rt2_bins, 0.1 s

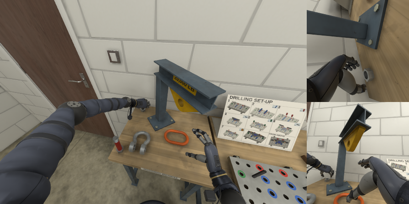R 401 -150 183, 71 54 -46, 65 -24 72, 96, tips 15 -12 123, 21 106 124, 4 106 125, -13 107 122, -28 104 102. L 760 158 55, 63 13 -76, -21 98 0, 60, tips 15 -9 124, 21 -84 125, 4 -84 125, -12 -85 122, -28 -87 109. Base. Camera 136 5 646, 76 8 -64, 10 -100 0

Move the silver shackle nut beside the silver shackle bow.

0 128 128 128 128 128 128 0 128 128 128 128 128 128 128 128 128 128 128 128 128 128 128 128 128 128 128 128 128 96 128 128 128 128 128 128 128 128 128 128 128 128 128 128 128 128 128 128
